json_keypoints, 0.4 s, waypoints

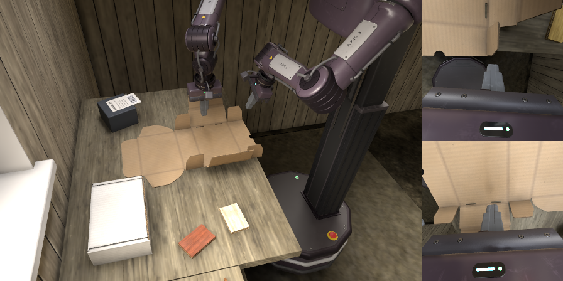R 481 -69 898, 0 -11 -99, 100 0 0, 0. L 293 -105 870, 26 -22 -94, -5 -98 22, 0. Base. Camera 686 805 1565, -19 -72 -67, -97 25 1
{"right": {"points": [481.1, -56.5, 1016.9, 470.9, -69.2, 897.6, 490.9, -69.1, 897.5]}, "left": {"points": [262.1, -78.4, 982.9, 292.4, -114.8, 872.2, 293.3, -95.3, 867.9]}, "base": [0.0, 0.0, 0.000]}

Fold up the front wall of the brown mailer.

{"right": {"points": [480.6, -56.0, 987.2, 450.1, -69.0, 868.1, 510.1, -68.3, 867.7]}, "left": {"points": [263.4, -78.3, 970.7, 293.7, -115.2, 860.1, 294.7, -94.6, 855.6]}, "base": [0.1, 0.1, 0.000]}
